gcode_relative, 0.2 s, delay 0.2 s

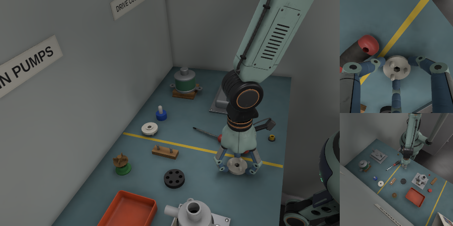R 303 133 896, -1 -1 -100, -15 99 -1, 52, tips 0 -33 146, 30 17 146, -30 17 146. Base. Camera 241 622 1473, 36 -70 -62, -92 -37 -11

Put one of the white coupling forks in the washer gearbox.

G91 G1 X0.0 Y0.0 Z4.9 A0.0 B0.0 C0.0 S34.2
